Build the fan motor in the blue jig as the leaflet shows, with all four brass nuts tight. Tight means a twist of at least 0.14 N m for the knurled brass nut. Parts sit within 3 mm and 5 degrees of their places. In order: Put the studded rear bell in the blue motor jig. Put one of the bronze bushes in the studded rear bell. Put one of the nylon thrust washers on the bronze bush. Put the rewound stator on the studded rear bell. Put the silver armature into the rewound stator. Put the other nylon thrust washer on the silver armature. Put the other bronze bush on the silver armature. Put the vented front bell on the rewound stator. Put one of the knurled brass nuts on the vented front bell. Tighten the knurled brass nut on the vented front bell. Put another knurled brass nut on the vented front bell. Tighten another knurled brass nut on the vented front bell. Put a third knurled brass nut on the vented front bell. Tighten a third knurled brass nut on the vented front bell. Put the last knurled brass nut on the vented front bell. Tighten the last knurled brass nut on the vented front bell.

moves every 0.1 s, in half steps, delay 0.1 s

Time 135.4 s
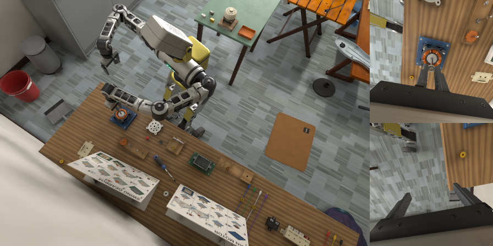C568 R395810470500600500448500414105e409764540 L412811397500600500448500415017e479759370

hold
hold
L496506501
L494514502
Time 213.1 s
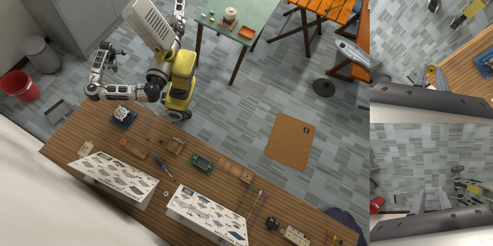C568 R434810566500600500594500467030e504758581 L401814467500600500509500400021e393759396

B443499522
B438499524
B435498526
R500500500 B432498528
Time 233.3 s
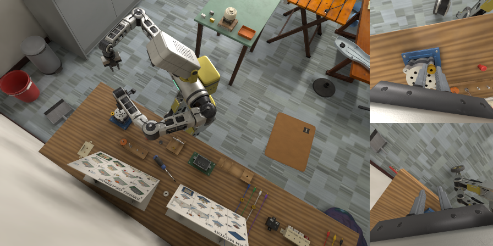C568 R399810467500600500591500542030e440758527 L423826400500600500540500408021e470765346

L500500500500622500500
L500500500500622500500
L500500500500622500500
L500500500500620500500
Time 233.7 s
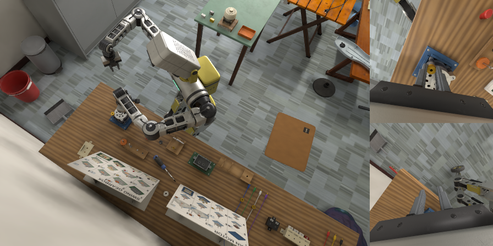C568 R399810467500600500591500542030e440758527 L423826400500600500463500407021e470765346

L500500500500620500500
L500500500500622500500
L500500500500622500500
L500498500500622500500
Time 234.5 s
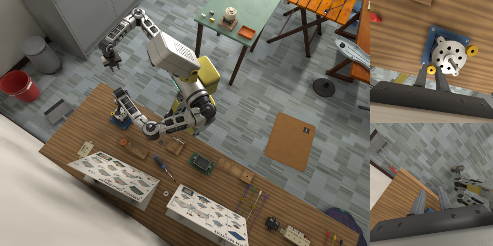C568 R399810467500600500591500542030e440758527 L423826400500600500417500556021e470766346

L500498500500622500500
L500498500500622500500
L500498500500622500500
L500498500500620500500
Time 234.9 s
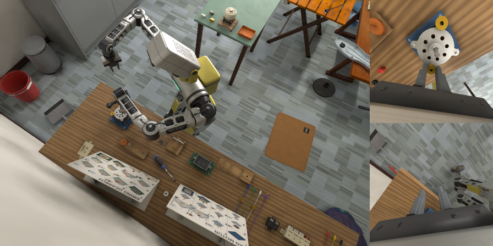C568 R399810467500600500591500542030e440758527 L423826400500600500492500600021e470766346

L500498500500620500500
L500498500500596500500
L500498500500548500500
hold
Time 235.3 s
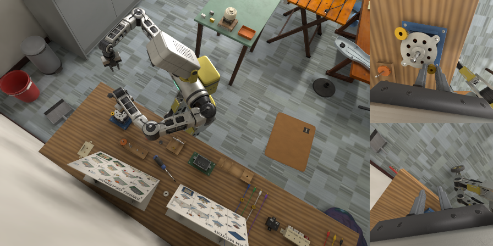C568 R399810467500600500591500542030e440758527 L423826400500600500563500578021e470766346

hold
L500498500500500500510
L500498500500500500507
L500500500500492500500
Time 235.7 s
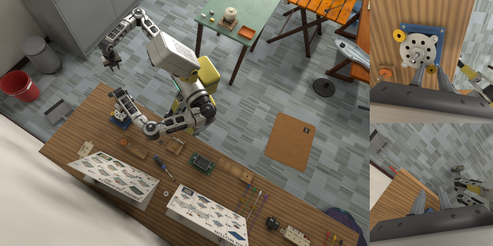C568 R399810467500600500591500542030e440758527 L423826400500600500563500578028e470766346

L500502500500450500500
L500502500500406500500
L500500500500384500500
L500500500500378500500
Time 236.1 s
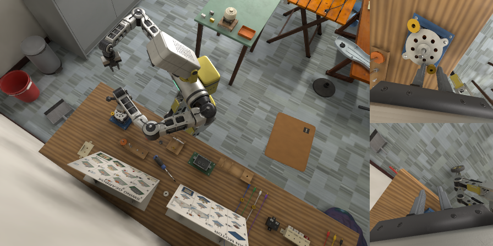C568 R399810467500600500591500542030e440758527 L423826400500600500522500598028e470766346

L500500500500378500500
L500500500500378500500
L500500500500378500500
L500500500500378500500
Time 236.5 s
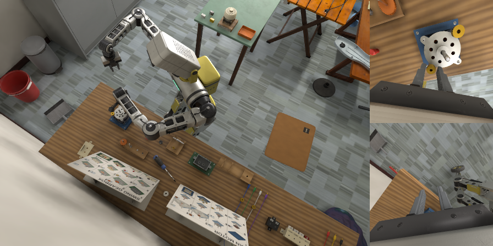C568 R399810467500600500591500542030e440758527 L423826400500600500437500578028e470766346

L500500500500380500500
L500500500500380500500
L500500500500378500500
L500500500501378502500
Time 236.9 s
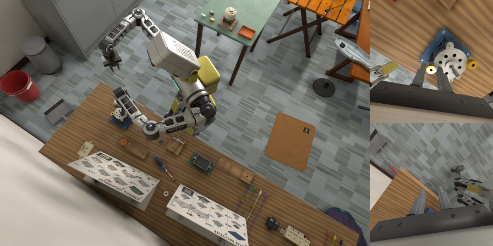C568 R399810467500600500591500542030e440758527 L423826400500600500400500501028e470766346

L500500500501378502500
L500500500500378500500
L500500500500378500500
L500500500500380500500
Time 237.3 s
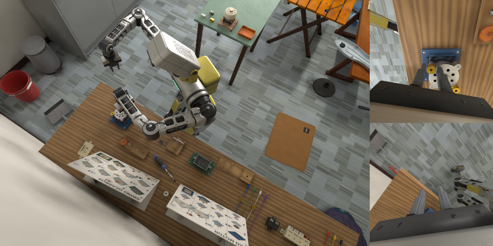C568 R399810467500600500591500542030e440758527 L423826400500600500437500422028e470766346

L500500500500380500500
L500500500500378500500
L501500502500378500500
L501500502500378500500
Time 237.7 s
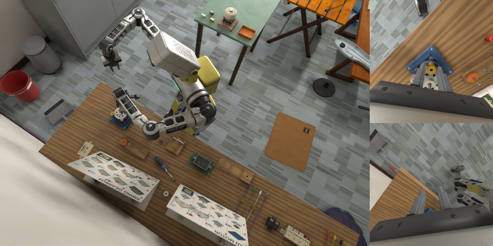C568 R399810467500600500591500542030e440758527 L423826400500600500521500402028e470765346

L500500500500378500500
L500500500500378500500
L500500500500380500500
L500500500500380500500
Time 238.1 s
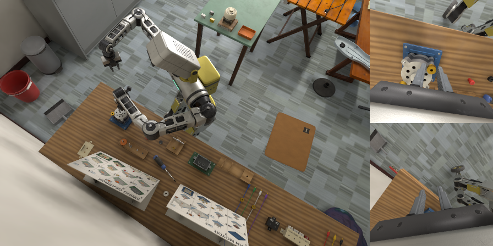C568 R399810467500600500591500542030e440758527 L423826400500600500590500456028e470765346

L500500500500378500500
L500500500500386500472
L502500499500428500500
hold
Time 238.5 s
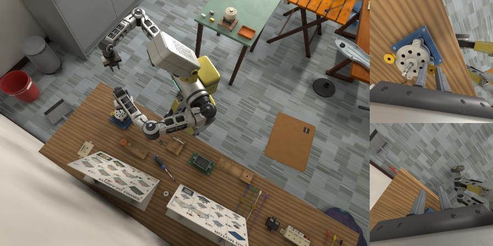C568 R399810467500600500591500542030e440758527 L423826400500600500593500536021e470765346

L500500500500496500500
L500500500500508500500
L500500500500550500500
L500500500500594500500
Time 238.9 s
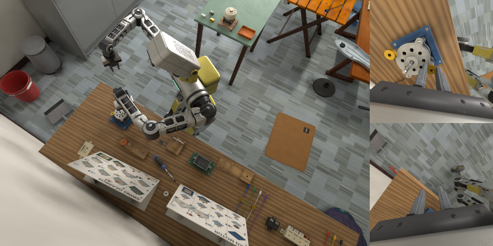C568 R399810467500600500591500542030e440758527 L423826400500600500594500535021e470765346

L500500500500616500500
L500500500500620500500
L500500500500622500500
L500500500500622500500
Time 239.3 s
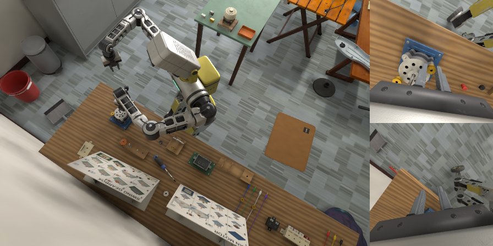C568 R399810467500600500591500542030e440758527 L423826400500600500588500453021e470765346

L500500500500622500500
L500500500500622500500
L500500500500622500500
L500500500500622500500
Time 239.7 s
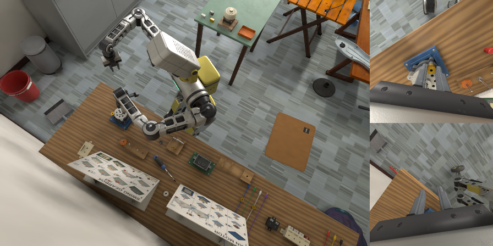C568 R399810467500600500591500542030e440758527 L423826400500600500518500402021e470765346

L498500501500622500500
L498500501500622500500
L498500501500620500500
L499500503501620502500
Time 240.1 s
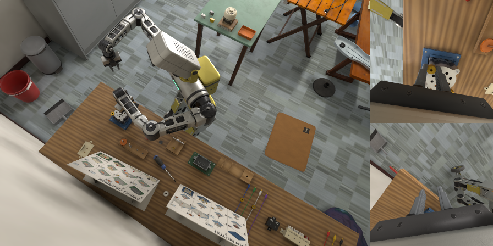C568 R399810467500600500591500542030e440758527 L423826400500600500435500424021e470766346

L501500502501622502500
L501500502500622500500
L501500502500622500500
L501500502500622500500
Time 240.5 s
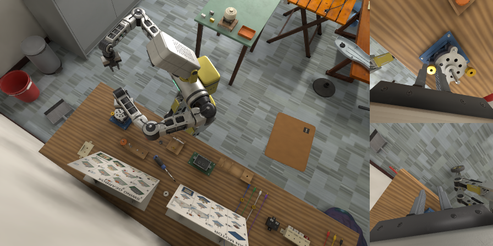C568 R399810467500600500591500542030e440758527 L423826400500600500400500503021e470766346

L501500502500622500500
L501500502500622500500
L501500502500622500500
L501500502500622500500
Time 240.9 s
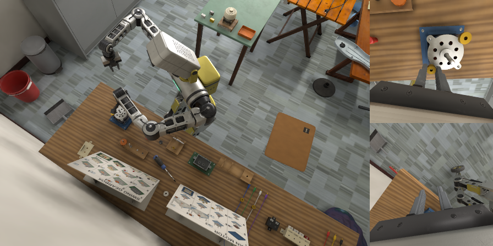C568 R399810467500600500591500542030e440758527 L423826400500600500449500586021e470766346

L501500502500622500500
L501500502500622500500
L503500501500622500500
L502500499500614500500
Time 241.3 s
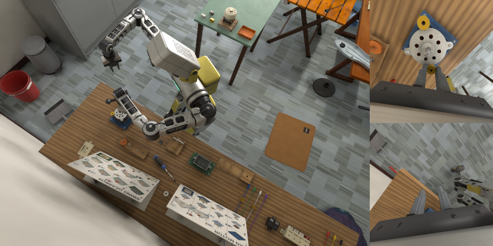C568 R399810467500600500591500542030e440758527 L423826400500600500535500594021e470766346

L502500499500572500500
hold
L500500500500504500500
hold
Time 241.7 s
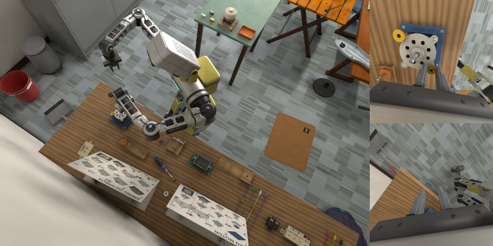C568 R399810467500600500591500542030e440758527 L423826400500600500563500577021e470766345

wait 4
L502502499
hold
hold
L500502500499500498510
L500502500499500498507
hold
hold
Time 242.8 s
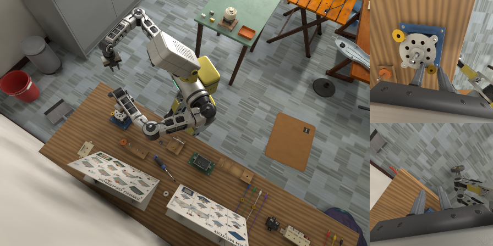C568 R399810467500600500591500542030e440758527 L423826400500600500563500578028e470766346

L500500500500474500500
L500500500500426500500
L500500500500392500500
L500500500500380500500
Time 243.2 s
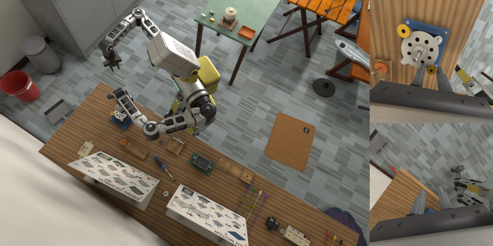C568 R399810467500600500591500542030e440758527 L423826400500600500543500591028e470766346

L500500500500378500500
L500500500500378500500
L500500500500378500500
L500500500500378500500
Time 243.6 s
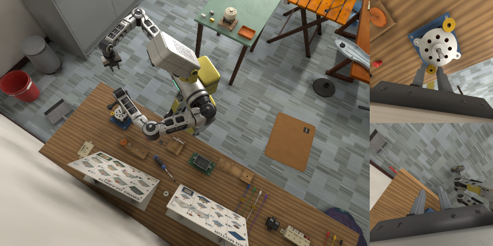C568 R399810467500600500591500542030e440758527 L423826400500600500457500590028e470766346

L500500500500378500500
L500500500500380500500
L500500500500380500500
L500500500500378500500
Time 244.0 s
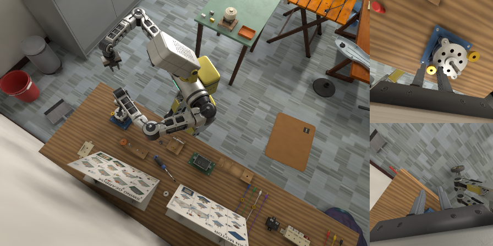C568 R399810467500600500591500542030e440758527 L423826400500600500403500523028e470766346

L500500500500378500500
L500500500500378500500
L500500500500378500500
L500500500500380500500
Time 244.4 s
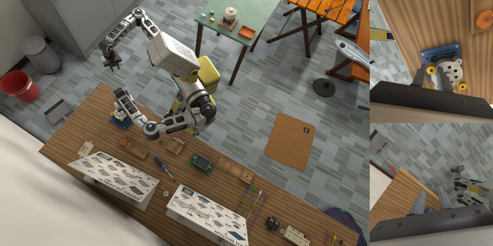C568 R399810467500600500591500542030e440758527 L423826400500600500421500438028e470766346

L500500500500380500500
L500500500500378500500
L500500500500378500500
L500500500500378500500
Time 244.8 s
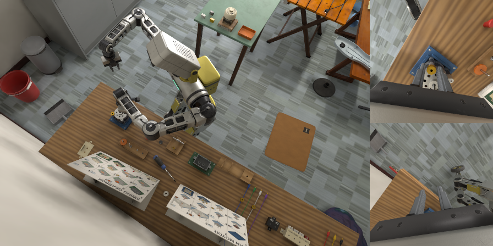C568 R399810467500600500591500542030e440758527 L423826400500600500499500400028e470766346

L500500500500378500500
L500500500500380500500
L500500500500380500500
L500500500500378500500
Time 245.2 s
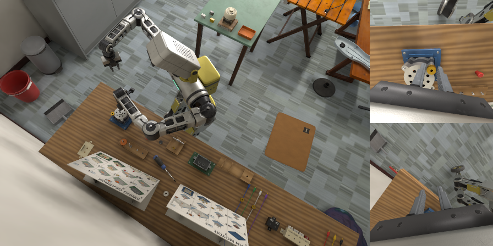C568 R399810467500600500591500542030e440758527 L423826400500600500577500436028e470765346

L500500500500404500472
L500500500499452498500
hold
hold
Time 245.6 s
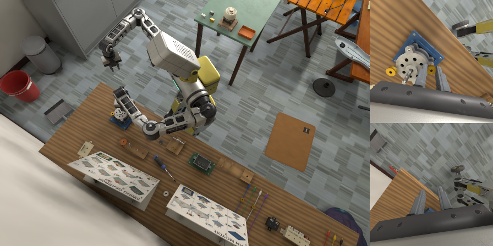C568 R399810467500600500591500542030e440758527 L423826400500600500600500497021e470765346

L500500500500528500500
L500500500500576500500
L500500500500608500500
L500500500500620500500
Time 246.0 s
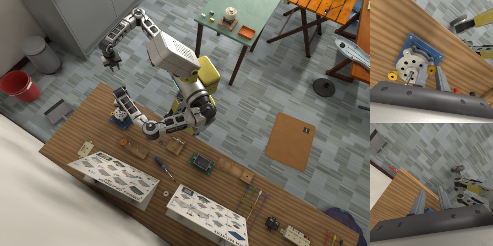C568 R399810467500600500591500542030e440758527 L423826400500600500596500472021e470765346

L500500500500622500500
L500500500500622500500
L500500500500620500500
L500500500500620500500
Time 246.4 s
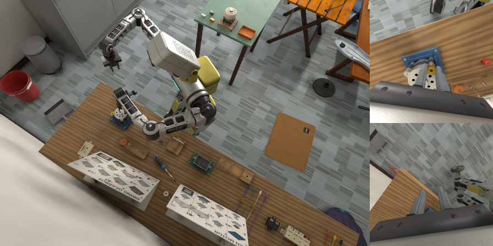C568 R399810467500600500591500542030e440758527 L423826400500600500539500408021e470765346

L500500500500622500500
L500500500500622500500
L500500500500622500500
L500500500500622500500
